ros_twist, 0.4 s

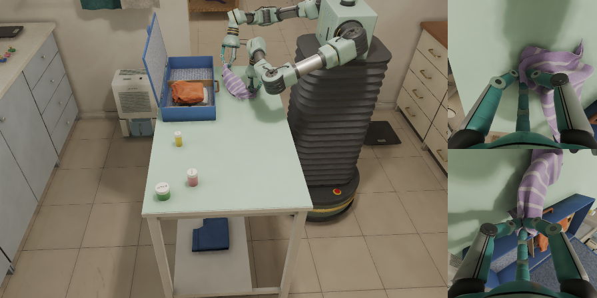R 552 -110 942, 18 49 -85, 60 64 49, 5, tips 0 -11 146, 10 5 146, -7 4 147. L 426 13 861, 0 0 -100, 71 70 0, 3, tips 0 15 146, 6 -1 148, -7 -1 148. Base. Camera 650 1597 1855, -3 -75 -66, -100 5 -1

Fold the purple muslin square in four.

right_twist: {linear: {x: 0.000, y: 0.000, z: 0.000}, angular: {x: 0.00, y: 0.00, z: 0.00}}
right_gripper: {position: 0.000}
right_thumb: {thumb_x: 0.000, thumb_y: 0.000, thumb_z: 0.000}
right_index: {index_x: 0.000, index_y: 0.000, index_z: 0.000}
right_middle: {middle_x: 0.000, middle_y: 0.000, middle_z: 0.000}
left_twist: {linear: {x: 0.002, y: 0.004, z: 0.053}, angular: {x: 0.00, y: 0.00, z: 0.00}}
left_gripper: {position: 0.002}
left_thumb: {thumb_x: 0.000, thumb_y: 0.000, thumb_z: 0.000}
left_index: {index_x: 0.000, index_y: 0.000, index_z: 0.000}
left_middle: {middle_x: 0.000, middle_y: 0.000, middle_z: 0.000}
cmd_vel: {linear: {x: 0.000, y: 0.000}, angular: {z: 0.000}}
